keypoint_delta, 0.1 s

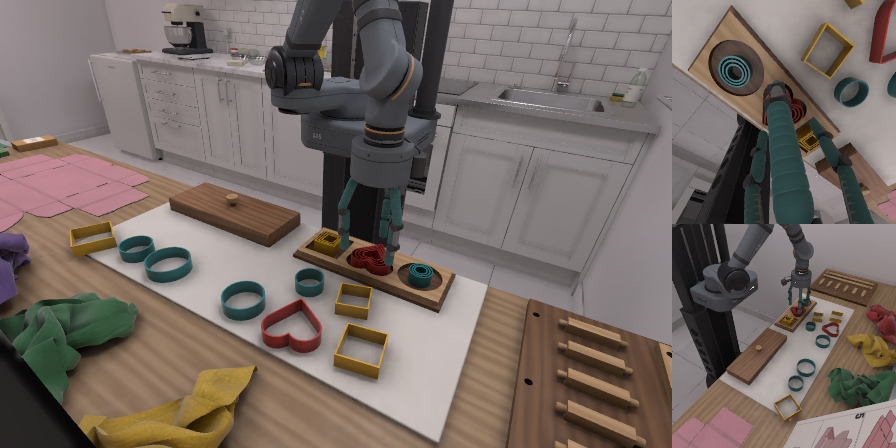R 85 372 569, 1 100 1, -50 1 -87, 88. Camera 437, 2 50 86, 100 -4 0

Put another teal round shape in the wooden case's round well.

R460492478492500471508499528
